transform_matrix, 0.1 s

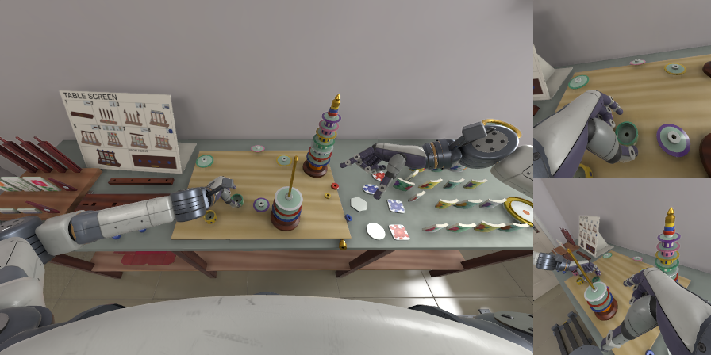R 405 -237 241, -36 66 -66, 88 47 -1, 70, tips 15 -12 123, 16 101 125, 6 43 74, -10 40 66, -21 39 60. L 466 114 58, 12 -45 -88, -97 -26 0, 41, tips 15 -9 125, 15 -86 125, 6 -44 75, -10 -40 66, -21 -39 59. Base. Head 0 52. Camera 125 0 599, 62 0 -79, 0 -100 0
right matrix: -0.305 0.882 -0.358 0.405 0.587 0.470 0.659 -0.237 0.750 -0.009 -0.662 0.241; gripper: 0.070; thumb: 0.015 -0.012 0.123; index: 0.016 0.101 0.125; middle: 0.006 0.043 0.074; ring: -0.010 0.040 0.066; little: -0.021 0.039 0.060
left matrix: 0.230 -0.966 0.120 0.466 -0.852 -0.260 -0.454 0.114 0.470 0.002 -0.883 0.058; gripper: 0.041; thumb: 0.015 -0.009 0.125; index: 0.015 -0.086 0.125; middle: 0.006 -0.044 0.075; ring: -0.010 -0.040 0.066; little: -0.021 -0.039 0.059
base: 0.000 0.000 0.000
head: 0.002 0.908

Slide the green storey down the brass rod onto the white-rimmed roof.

right thumb: 0.015 -0.013 0.123; index: 0.016 0.105 0.123; middle: 0.006 0.044 0.074; little: -0.022 0.039 0.060
left matrix: 0.230 -0.966 0.120 0.466 -0.853 -0.259 -0.454 0.115 0.469 0.002 -0.883 0.055; gripper: 0.040; thumb: 0.015 -0.010 0.125; index: 0.015 -0.084 0.125; ring: -0.010 -0.040 0.065; little: -0.021 -0.039 0.060
head: 0.003 0.908
